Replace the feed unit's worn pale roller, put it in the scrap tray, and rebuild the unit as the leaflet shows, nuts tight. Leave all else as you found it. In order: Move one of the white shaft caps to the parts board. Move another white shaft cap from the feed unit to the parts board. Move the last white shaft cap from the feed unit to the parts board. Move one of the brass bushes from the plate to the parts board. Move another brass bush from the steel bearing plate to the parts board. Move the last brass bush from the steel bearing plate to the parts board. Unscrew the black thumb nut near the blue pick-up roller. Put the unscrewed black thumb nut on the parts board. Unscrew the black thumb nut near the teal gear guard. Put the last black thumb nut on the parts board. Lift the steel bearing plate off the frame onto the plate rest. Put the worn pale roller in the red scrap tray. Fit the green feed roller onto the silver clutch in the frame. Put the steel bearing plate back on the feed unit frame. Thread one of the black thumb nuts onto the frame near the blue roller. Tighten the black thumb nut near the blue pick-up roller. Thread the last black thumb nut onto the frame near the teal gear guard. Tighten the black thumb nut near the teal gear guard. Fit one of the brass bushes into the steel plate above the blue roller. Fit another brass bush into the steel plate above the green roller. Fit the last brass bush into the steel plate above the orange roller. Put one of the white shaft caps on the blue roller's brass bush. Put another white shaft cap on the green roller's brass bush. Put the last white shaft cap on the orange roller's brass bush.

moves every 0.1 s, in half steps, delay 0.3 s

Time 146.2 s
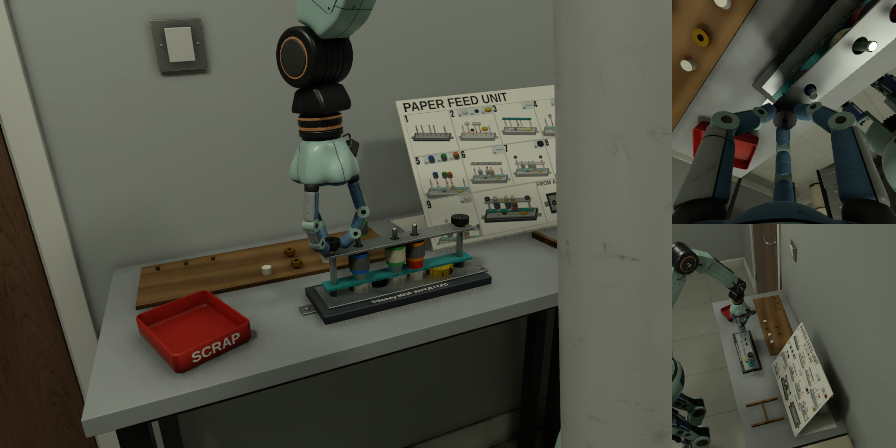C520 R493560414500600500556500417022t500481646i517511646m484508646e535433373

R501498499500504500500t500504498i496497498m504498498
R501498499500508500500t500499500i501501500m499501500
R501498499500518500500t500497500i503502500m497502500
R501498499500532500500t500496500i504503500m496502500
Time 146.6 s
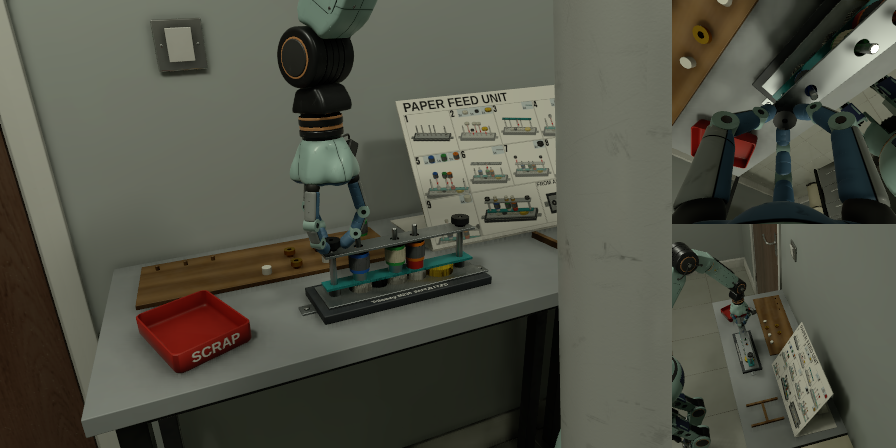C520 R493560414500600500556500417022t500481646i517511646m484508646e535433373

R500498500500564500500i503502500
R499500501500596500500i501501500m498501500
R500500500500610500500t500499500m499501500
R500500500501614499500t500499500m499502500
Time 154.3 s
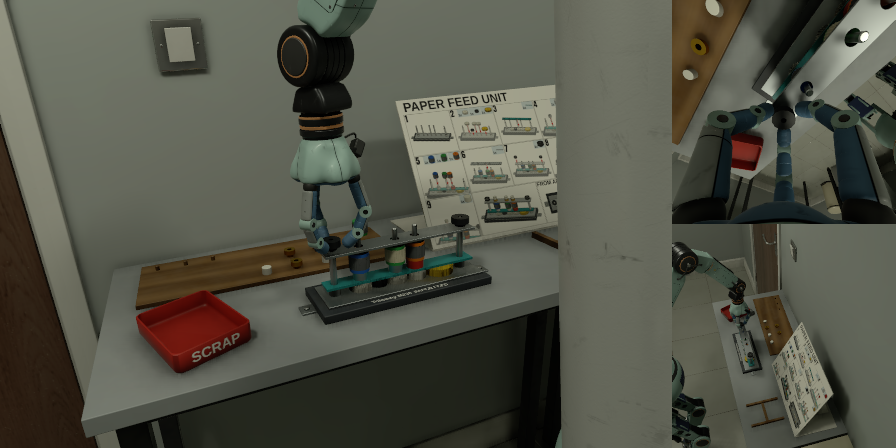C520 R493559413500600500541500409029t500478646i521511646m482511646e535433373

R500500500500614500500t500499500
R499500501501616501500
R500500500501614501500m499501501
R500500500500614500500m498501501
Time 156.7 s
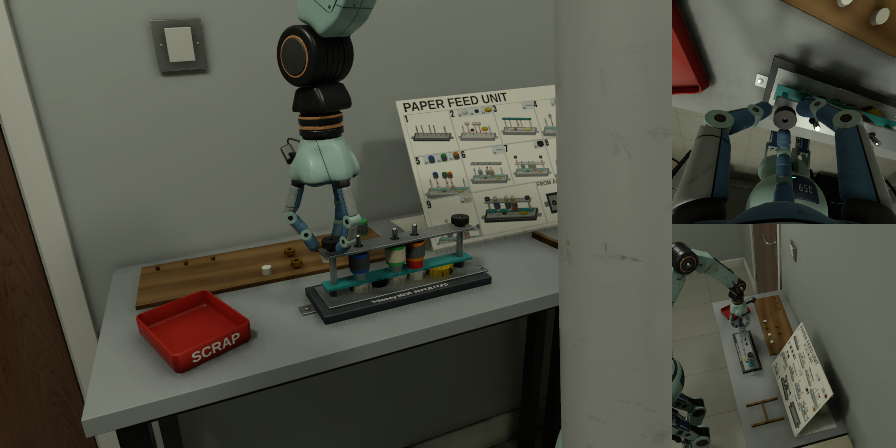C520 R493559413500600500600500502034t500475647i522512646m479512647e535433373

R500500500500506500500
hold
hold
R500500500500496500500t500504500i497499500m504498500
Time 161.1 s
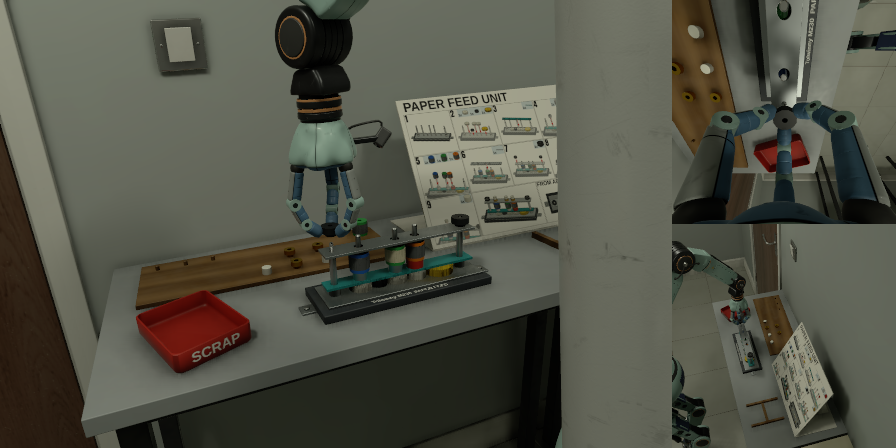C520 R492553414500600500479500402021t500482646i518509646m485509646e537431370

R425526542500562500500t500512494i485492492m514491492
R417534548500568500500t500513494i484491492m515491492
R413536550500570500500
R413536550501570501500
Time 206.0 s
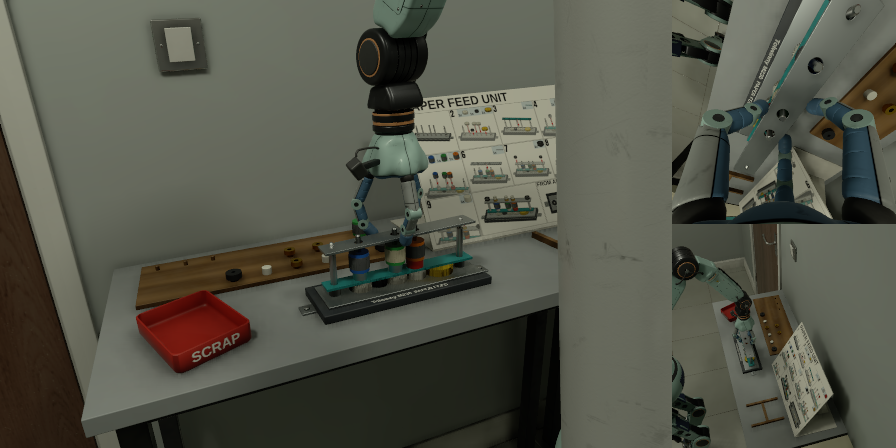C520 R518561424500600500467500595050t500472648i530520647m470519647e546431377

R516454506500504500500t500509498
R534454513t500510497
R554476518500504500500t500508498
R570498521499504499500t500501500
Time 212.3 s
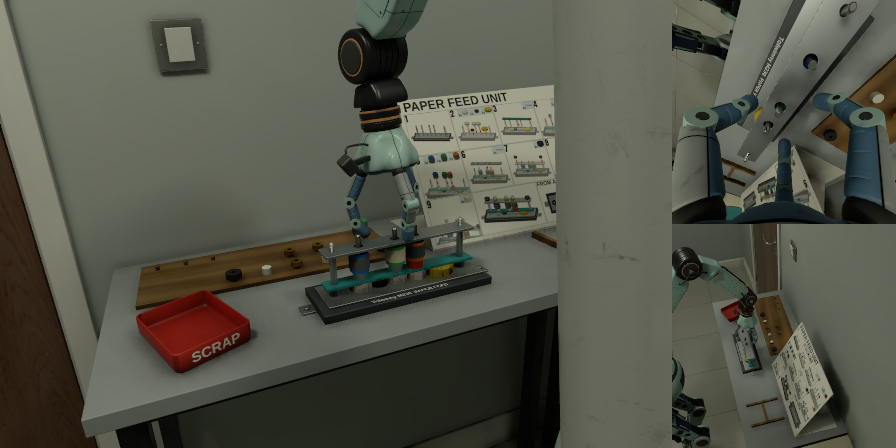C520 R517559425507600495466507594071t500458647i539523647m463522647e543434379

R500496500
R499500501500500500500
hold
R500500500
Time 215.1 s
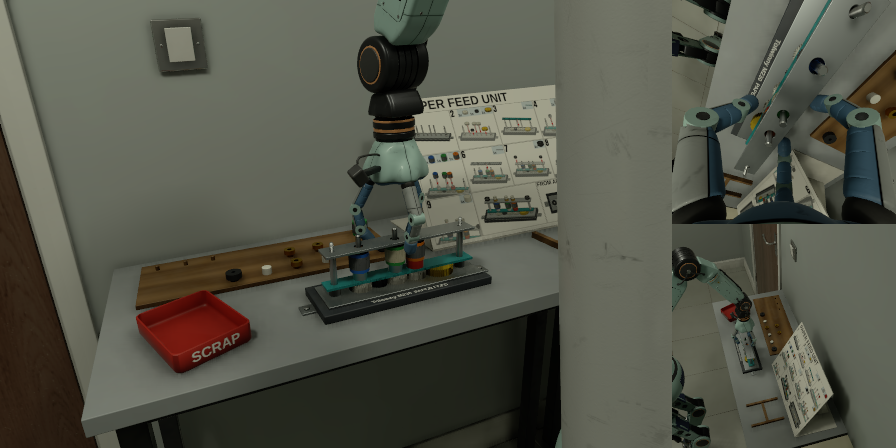C520 R518564424500600500466500594065t500460647i535521647m465521647e545433378

Rt500507500
Rt500507500i497495500
Rt500507499
Rt500509498i498495500
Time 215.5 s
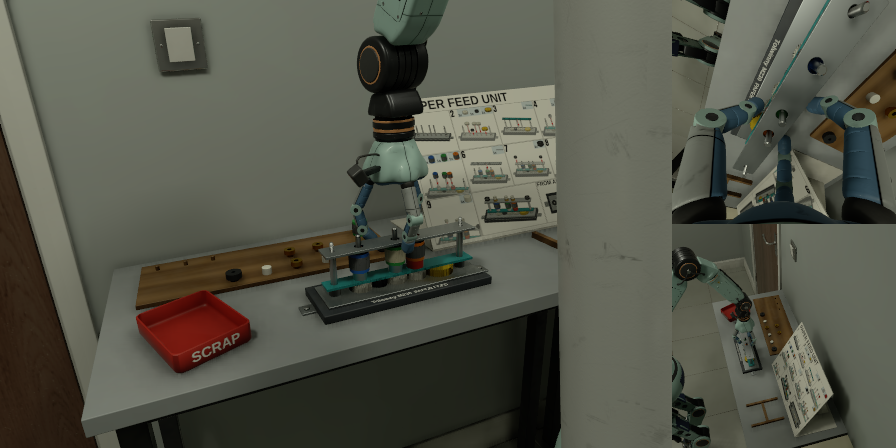C520 R518564424500600500467500594055t500467648i531519646m468519647e545433378

Rt500510497i497494500
hold
hold
R499498501t500508498
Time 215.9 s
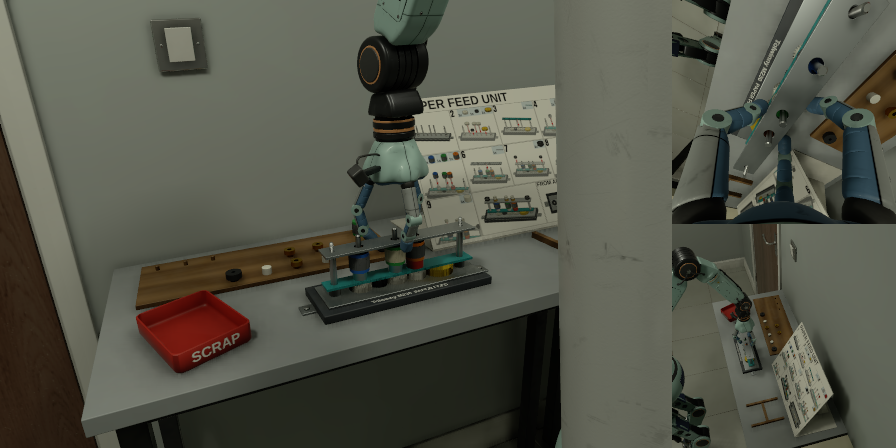C520 R518564424500600500467500594052t500471648i531519647m469519647e545433378

R499496501t500509498
R500488500t500509497
R500480500t500511496
R500470500
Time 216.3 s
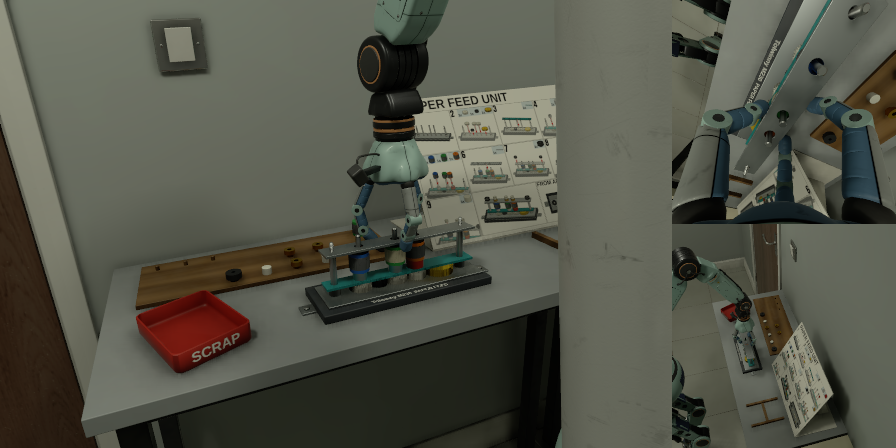C520 R518564424500600500467500594052t500472648i531519648m469520647e545433378

R500462500t500511496
R500460500
R501460501500500500500t500506499
R514456505500502500500
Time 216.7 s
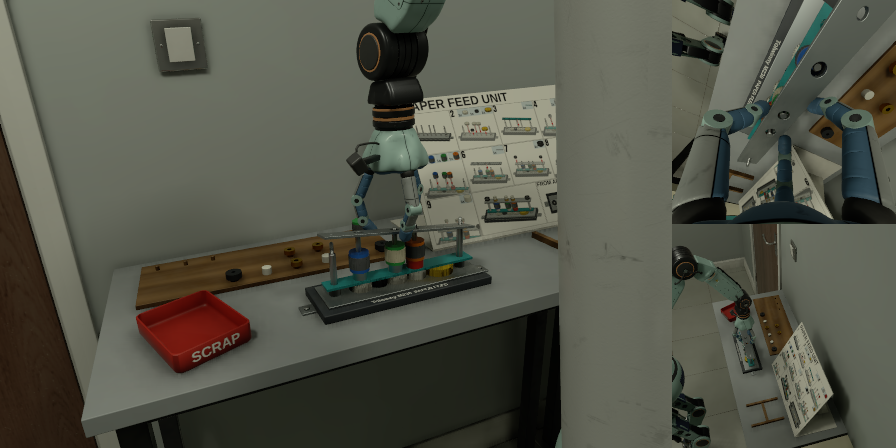C520 R518559424500600500467500594050t500473647i531520648m469519647e546431376

R530454512500504500500
R552470518t500508498
R570496521499502499500
R580508525499504499500t500499500
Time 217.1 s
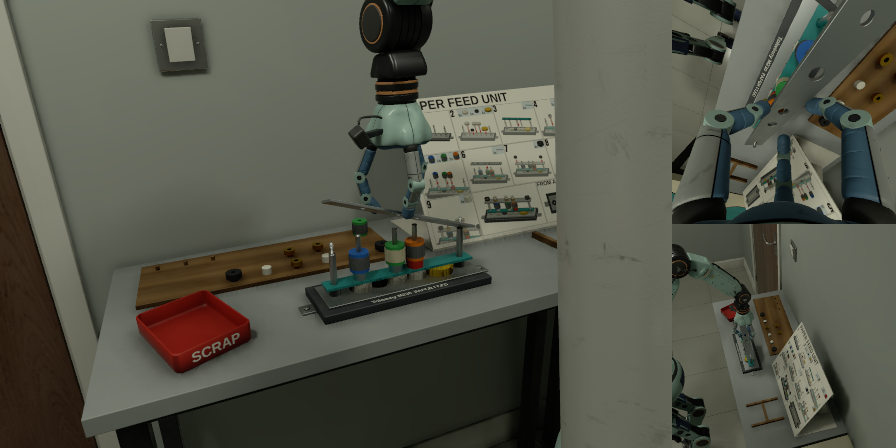C520 R520550425500600500468500595045t500477647i529516648m469518647e550427371

R554508518
R520504505
R501500499501500499500
hold
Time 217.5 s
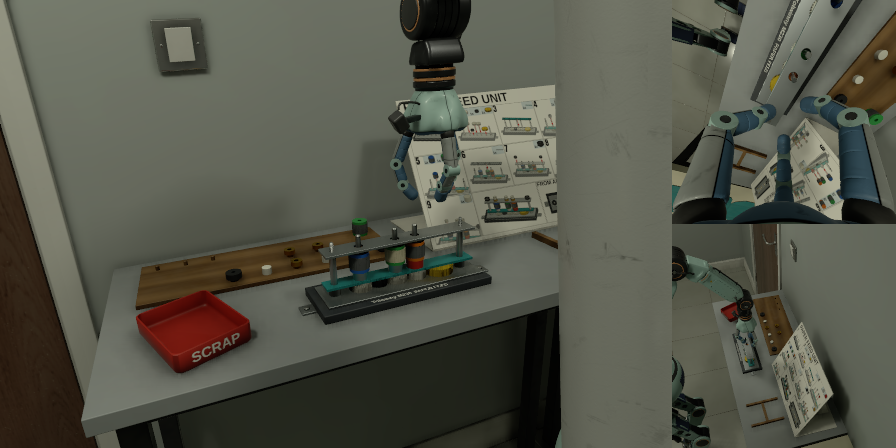C520 R535548430499600499471500596042t500480646i528513647m469518647e555425371

hold
Rt500495501i497502500m506497500
R497502500t500480500i507508499m495503499
R487506496501500501500m494503500
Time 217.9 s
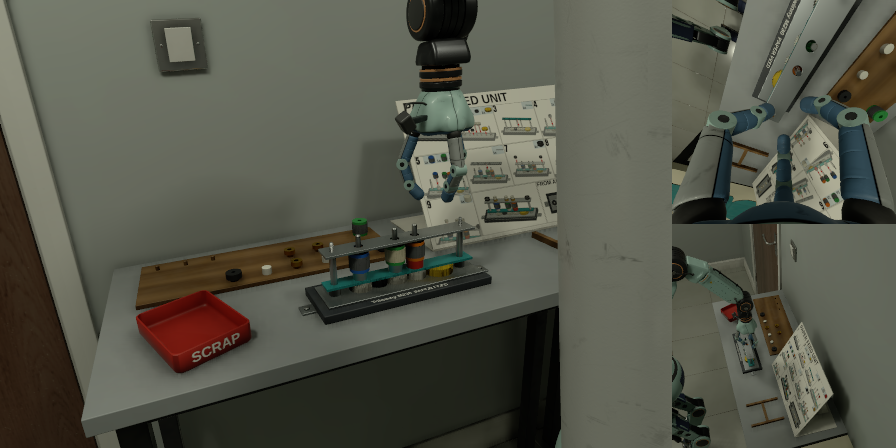C520 R536548430500600500471500596042t500479646i528513647m469518647e556425371

R476514494i508505500
R470518491504498501500m497502500
R467518491
R466518490503498503500
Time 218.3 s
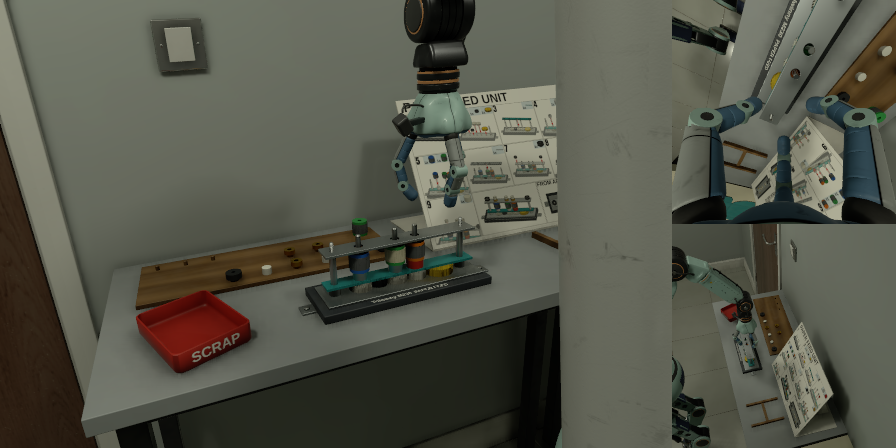C520 R534549429499600500471499596061t500461647i533519646m466519647e555426371

R466520490503498503500
R466520490504498501500
R467518491504498501500
R467518491503498503500
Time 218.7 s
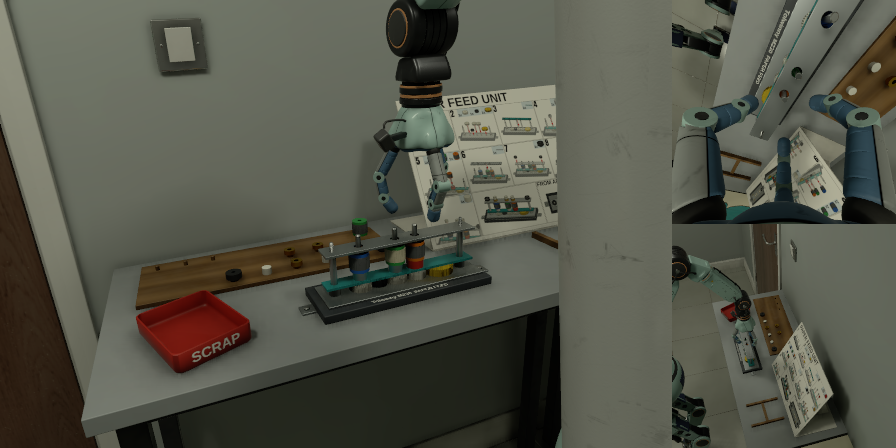C520 R526553427498600503469497595066t500459646i535520647m464520647e552427372

R471518493503498503500
R481522496
R491526497
R500524497
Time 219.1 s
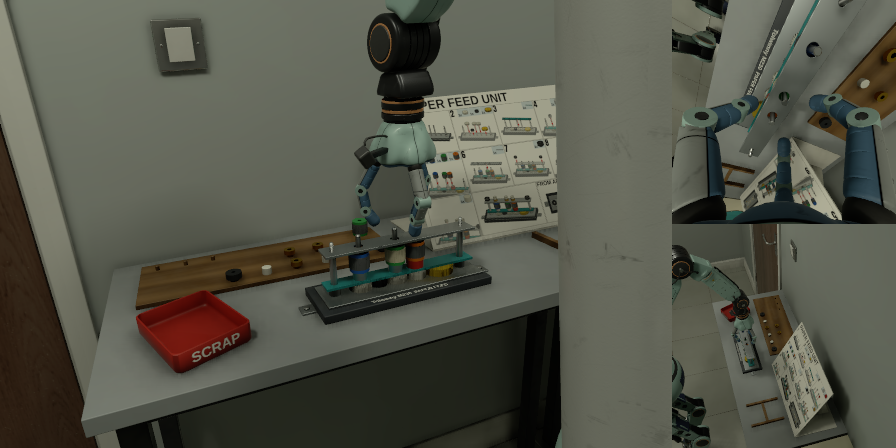C520 R519558425497600505468494595066t500459646i535520647m464521647e549428373

R503518494
R501510496
hold
R500500500
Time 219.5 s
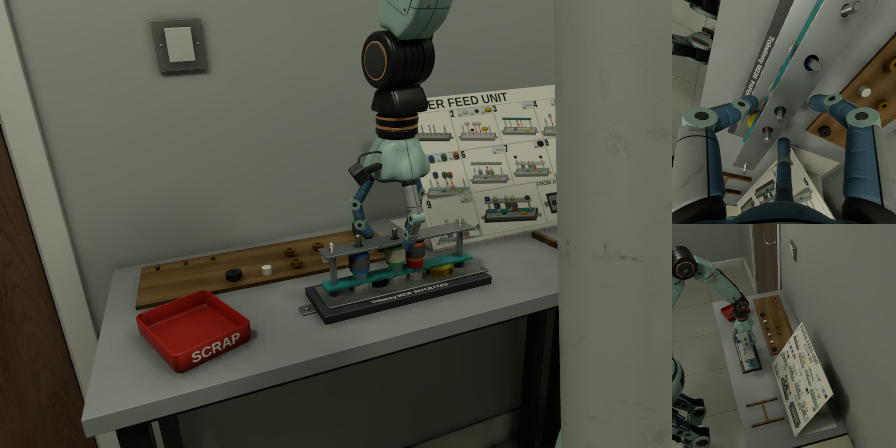C520 R518563424497600506468493594066t500459646i535520647m464521647e546431376

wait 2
R501500501496500499500
R503502500491500497500
hold
R500500500
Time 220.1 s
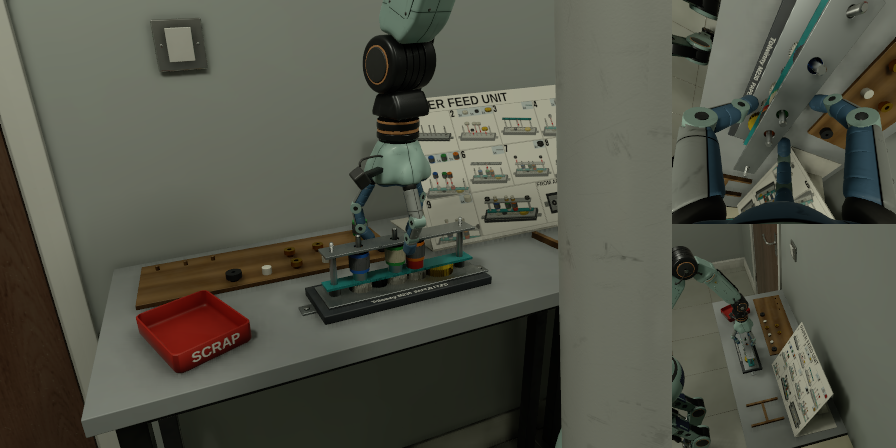C520 R518563424497600506468494594066t500459646i536520647m464521647e546431376

hold
hold
Rt500506501i495497500m504497500
Rt500503501
Rt500503501i495497499m504497500
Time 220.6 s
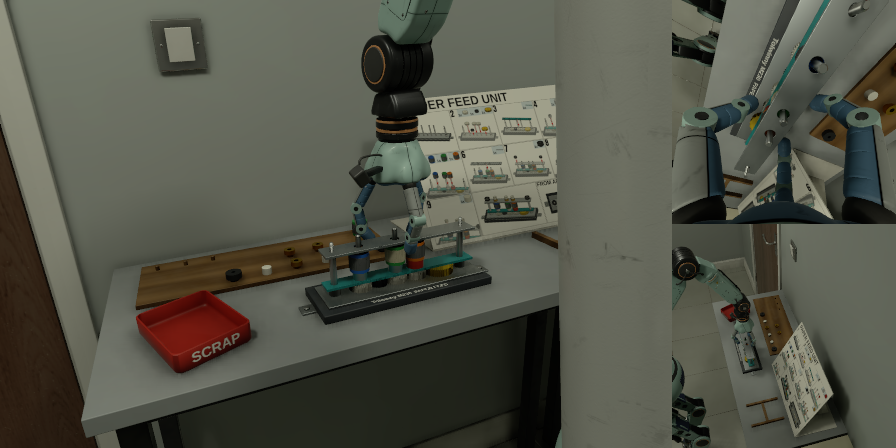C520 R518564424498600502468497595066t500459646i536521647m464521647e546432377

Rt500505501i494496499m504497500
Ri494496499m504496500
Rt500506500i495496499
Rt500507499i496495499m504495499
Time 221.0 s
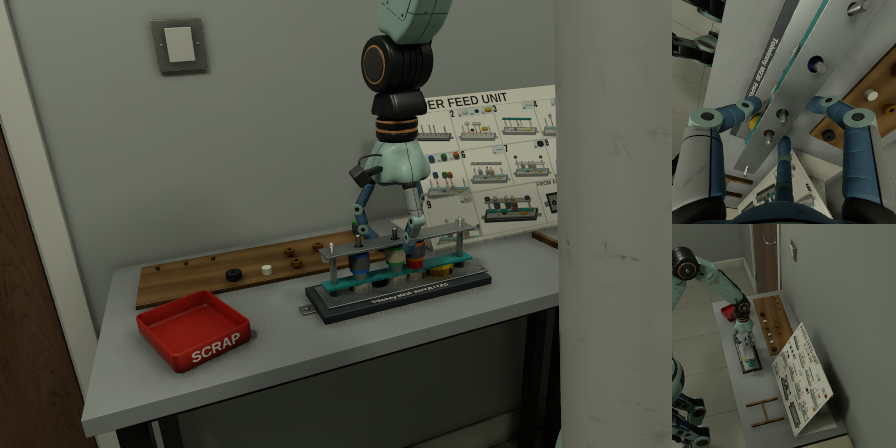C520 R518564424498600502468497595058t500463648i532519647m468519647e546432377

Rt500507499i497494499m505494499
Rt500507499i498494499
hold
hold
hold
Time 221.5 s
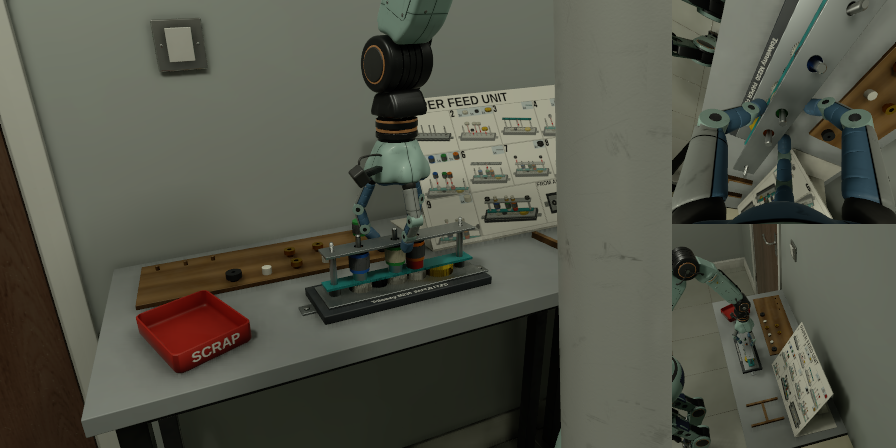C520 R518564424498600502468497595049t500470648i528517647m471518647e546432377

R501498499
R500496500
R500488500
R500480500t500509498i501500500m500499499
R500470500t500510497i502499500m499499499
R500464500t500511496m497499499
R500460500t500511496i502496500m498496499
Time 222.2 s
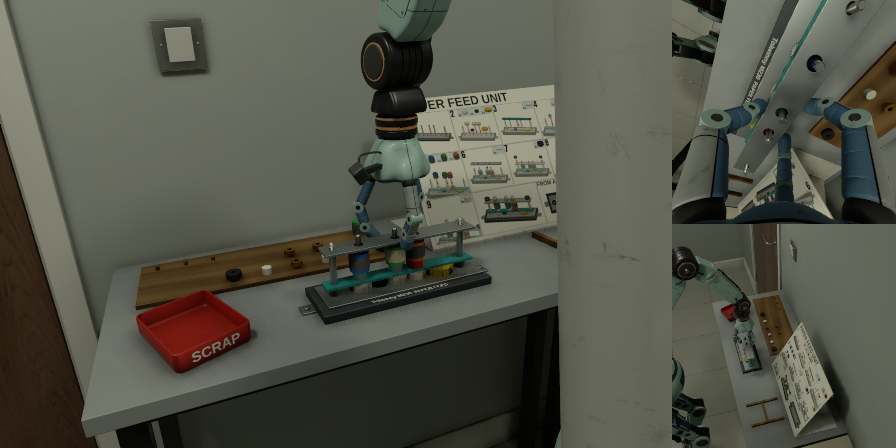C520 R518562424498600502468497595049t500469649i529517647m471518647e546431377

R503458500t500511496i500494499m499495499
R514456505499502499500i499493499m502493499
R533456512499504499500
R553472516
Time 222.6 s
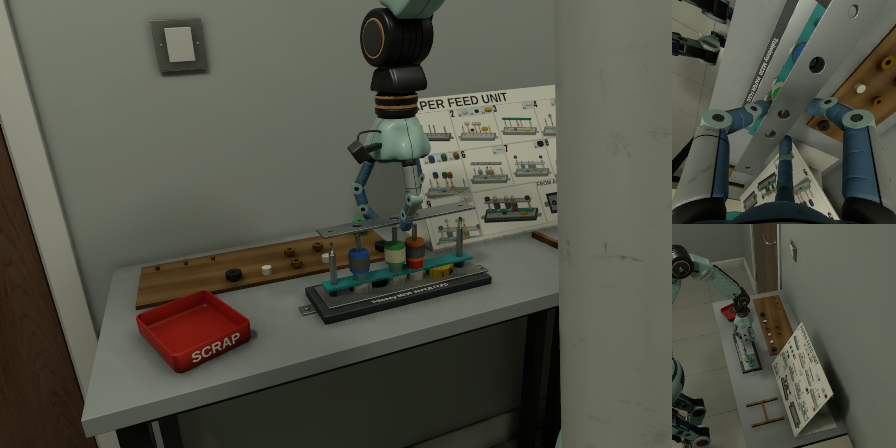C520 R518554424498600502468497595051t500472648i530520647m470520647e548428373

R570494521500504500500
R583506528499504499500
R592510531499504499500
R597510530500504497500
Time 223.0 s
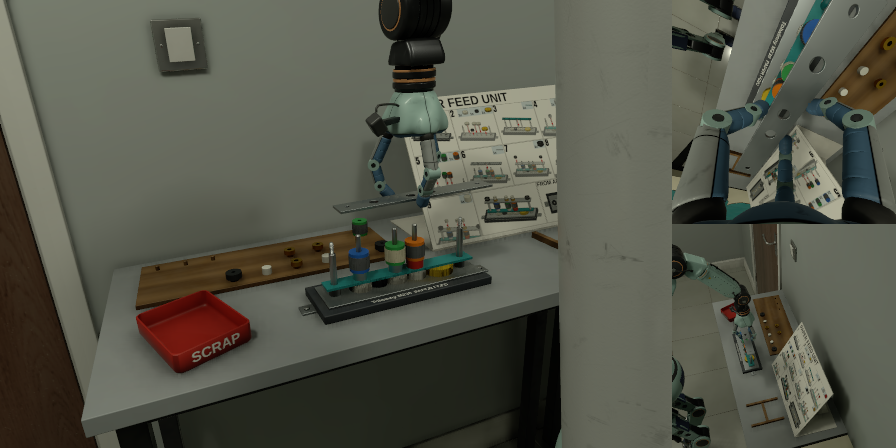C520 R527548427498600502470498595050t500472648i530520647m470520646e553425369

R597510530501504499500
R597510530501504499500
R597512530499506499500
R597512530
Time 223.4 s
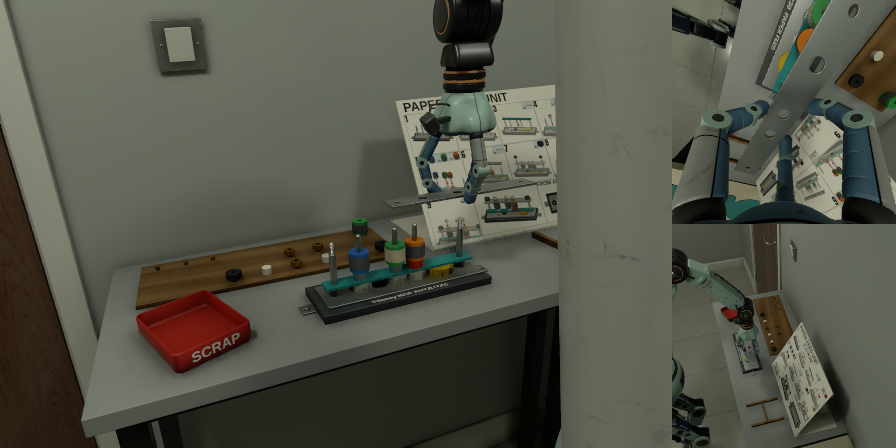C520 R547550434498600501473498596050t500472648i530520647m470520646e559426372

R597510530500504497500
R596510529500504497500
R596510529500504497500
R596512529500504497500
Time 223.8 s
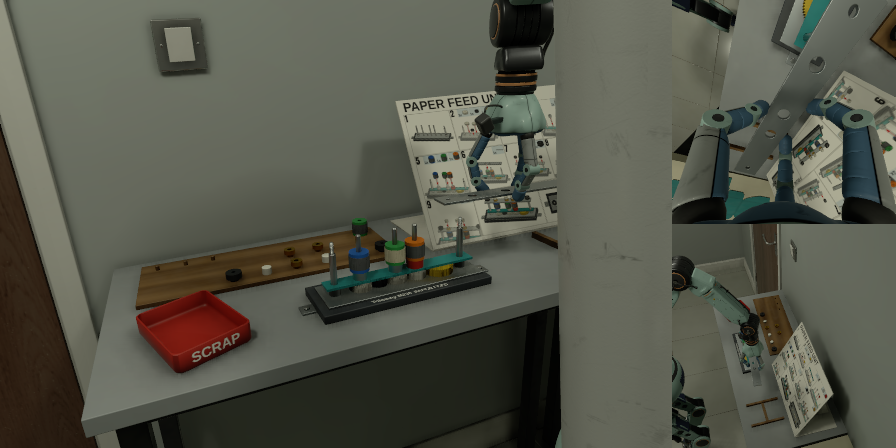C520 R568553441498600501476499597050t500472648i530520647m470520646e566429378

R595514530500506497500
R590526529
R583542525501504499500
R563560520501506499500
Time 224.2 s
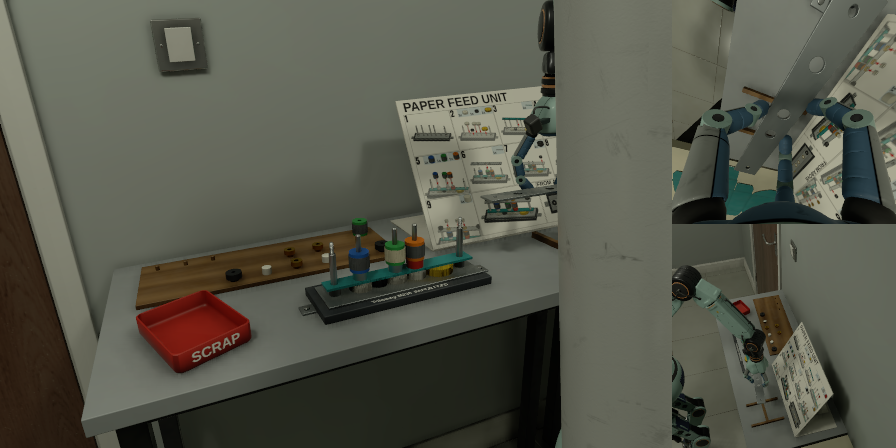C520 R589555449499600500479500598050t500472648i530520647m470520646e574433385

R542572514499506499500
R520562508
R507544501501502499500
R501520499
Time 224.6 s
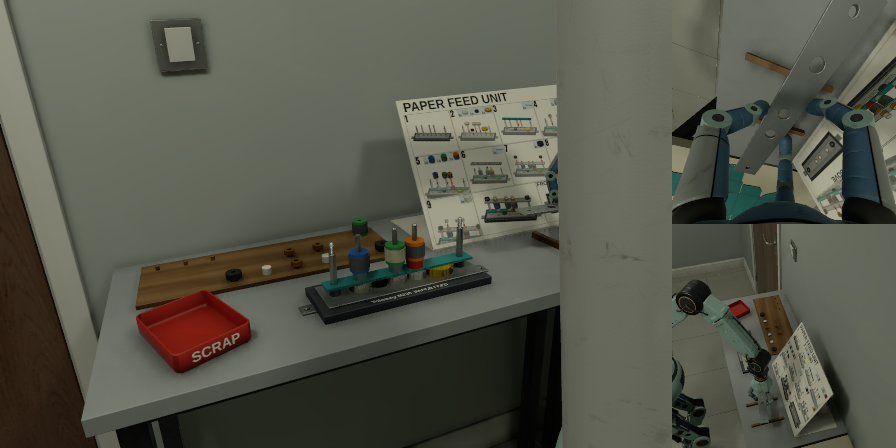C520 R605566454499600500483500599050t500472648i530520647m470520646e583442394

R499504499
hold
hold
R500512506501504501500
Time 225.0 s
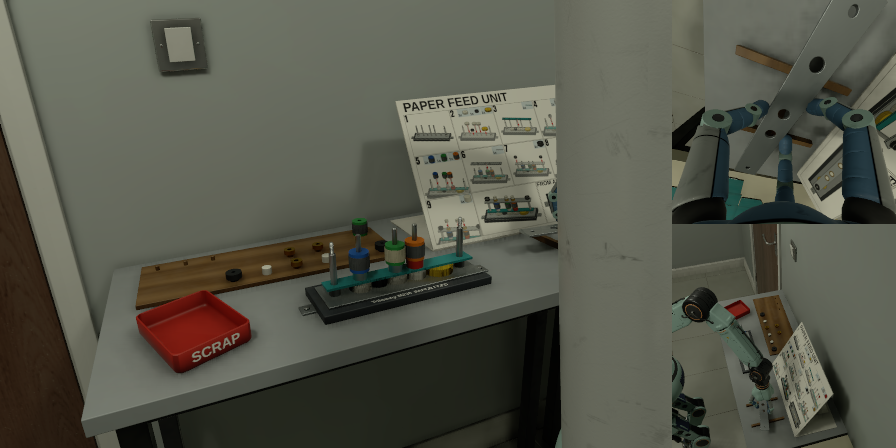C520 R607574455500600500484500599050t500472648i530520647m470520646e586448399

R500524511503508503500
R500524508
R500520503
R500520500
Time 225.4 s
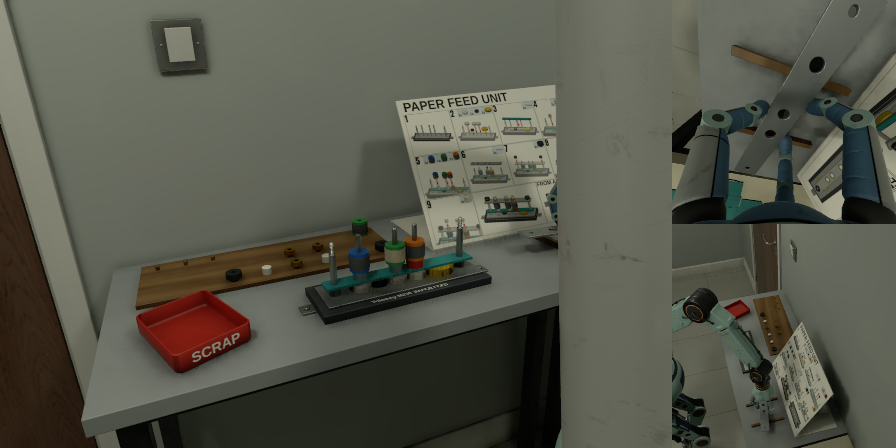C520 R607576455499600501486499599050t500472648i530520647m470520646e586449400

R500516500
R500508500
hold
hold
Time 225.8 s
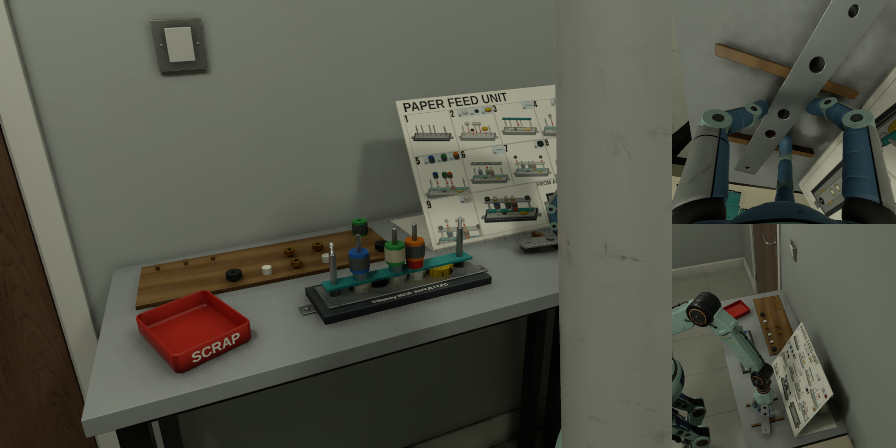C520 R607581456499600501488499599050t500472648i530520647m470520646e587453402

R500502500t500505499i500497500m501497500
Rt500499500i500499500m500499500
R499500501t500498500i502501500m498501500
R500500503t500496500i504502500m496502500
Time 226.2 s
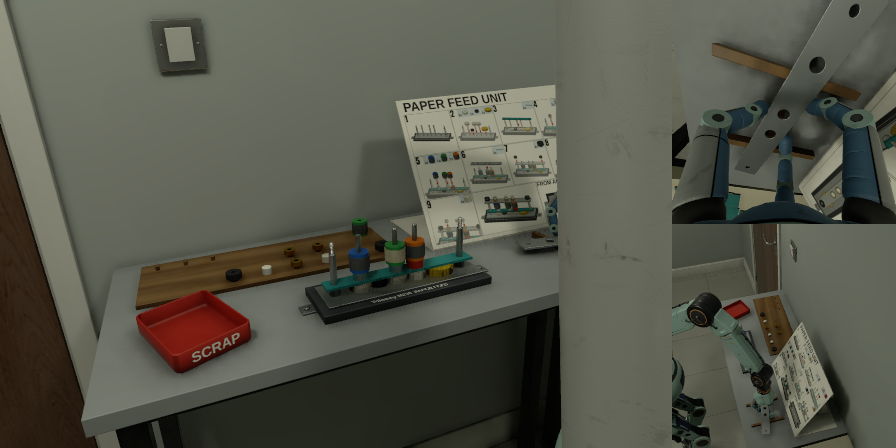C520 R607582456499600502488498599050t500472648i529520647m470520646e587453403

R500498503t500486499i510505500m490505500
R500494503t500485498i508503500m492503500
R499478501t500492499i503500500m497500500
R499458501500498500500i499497500m502497500
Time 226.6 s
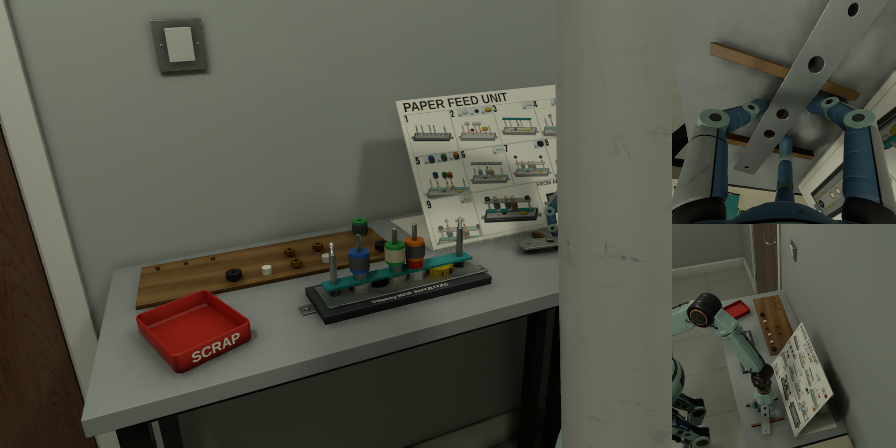C520 R607582457499600501488498599056t500468648i532521647m468521647e587454403

R491434497500492500500t500502500
R480422492500484500500t500502500
R456430483500478500500
R430448476499474499500
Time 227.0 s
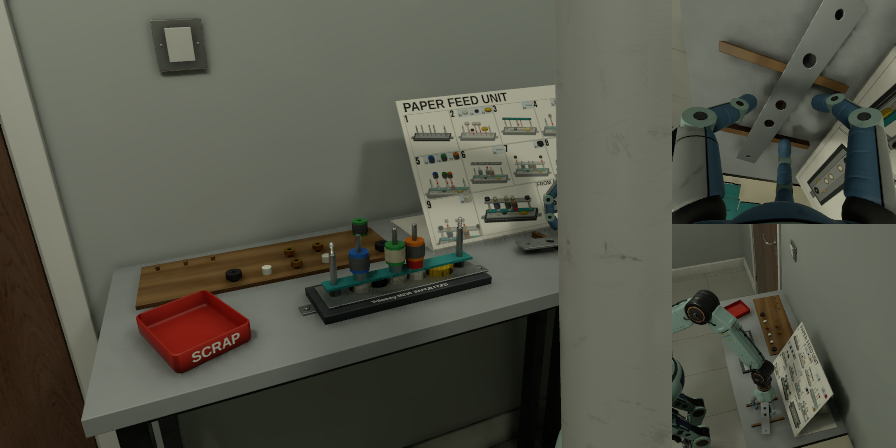C520 R606575457499600501486498599069t500457647i537522647m463522647e587451401

R411464469499474499500
R403474467499476501500
R402478464499476501500
R401480465499476501500
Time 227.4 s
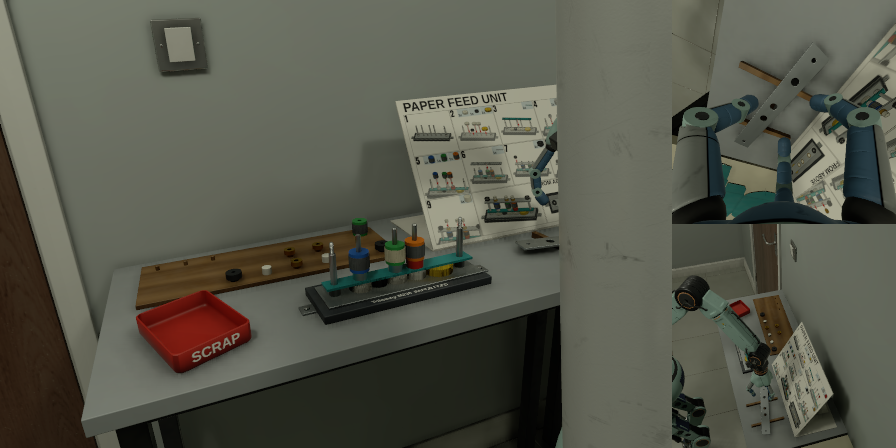C520 R595561453499600502469498595066t500459647i536521647m465521647e580440392

R401480465500476500500
R400478464499476499500
R400478464497476500500
R401480465499476501500
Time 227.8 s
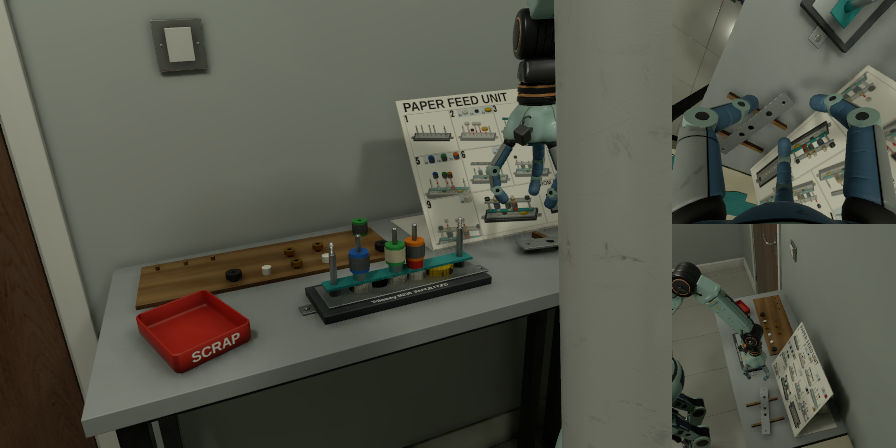C520 R573557444499600501453498588066t500459647i536521647m465521647e570433384

R400480464499476501500
R400478464499476501500
R400480464499476501500
R401480465499476501500
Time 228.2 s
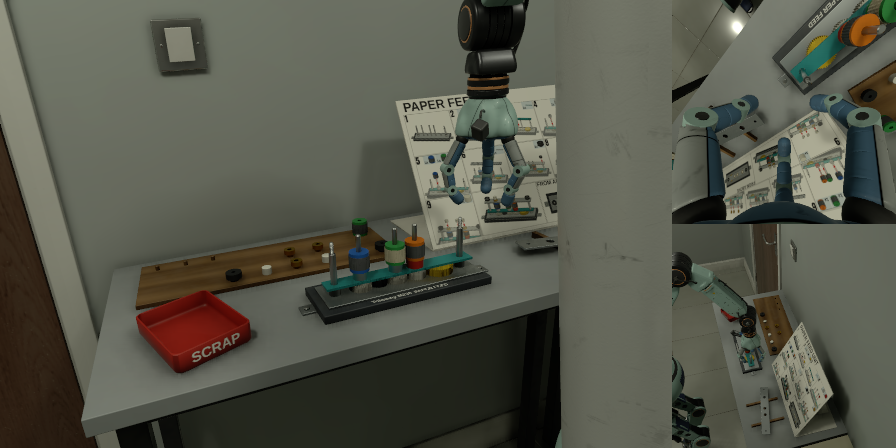C520 R552552436500600501437499578066t500459647i536521647m465521647e561428376

R407482468499478501500
R417486472499480501500
R434508477499478501500
R451530482499478501500
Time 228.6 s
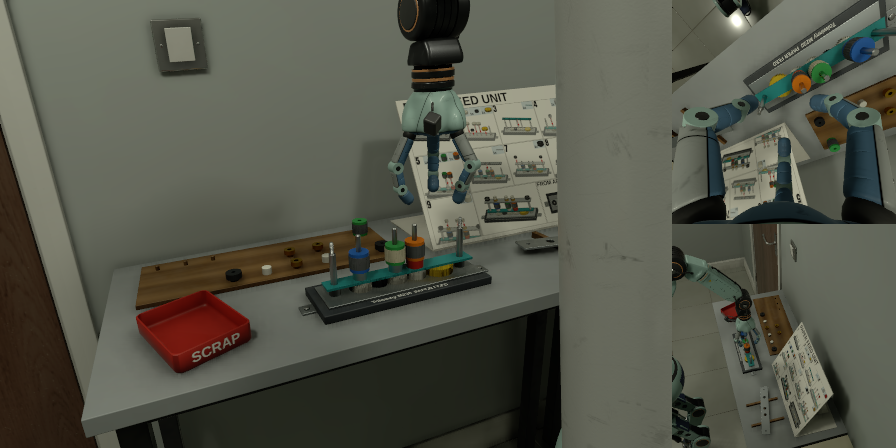C520 R530547427500600501424500565066t500459647i536521647m465521647e555425370

R473540491499486501500
R491538497500494500500
R500522500
hold
